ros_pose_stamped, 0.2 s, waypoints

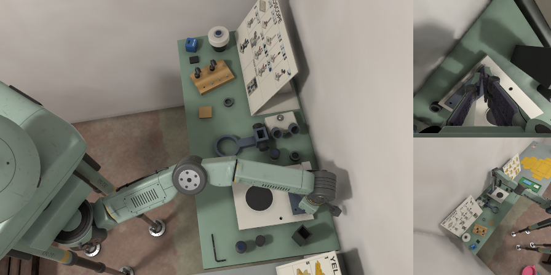R 751 443 60, -4 0 -100, -9 -100 0, 4. Base. Camera 735 72 1295, -30 30 -90, 84 54 -10
pose: {position: {x: 0.7508, y: 0.4425, z: 0.0598}, orientation: {x: -0.999, y: 0.047, z: 0.019, w: 0.001}}
gripper: {position: 0.0042}
base: {forward: 0.0000, left: 0.0000, turn_left: 0.000}

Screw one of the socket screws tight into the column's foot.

pose: {position: {x: 0.7501, y: 0.4437, z: 0.0585}, orientation: {x: -0.999, y: 0.047, z: 0.020, w: 0.002}}
gripper: {position: 0.0017}
base: {forward: -0.0001, left: -0.0001, turn_left: 0.000}
